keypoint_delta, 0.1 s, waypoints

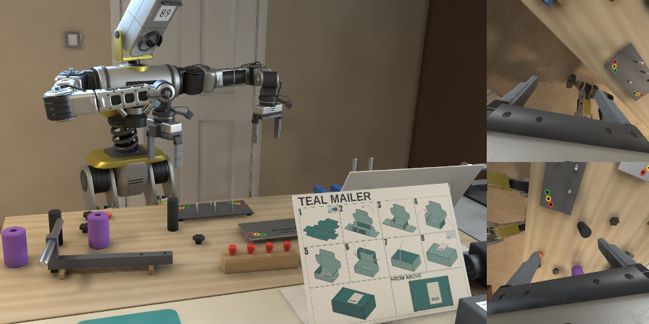R -225 457 1543, 0 100 0, 74 0 -67, 110. L 100 457 1872, 0 100 0, -67 0 -74, 110. Base. Camera 670, 1 28 96, 100 -4 0

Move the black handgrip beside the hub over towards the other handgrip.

R498499502502502499502500499 L499499502501501501502500500 B550500499
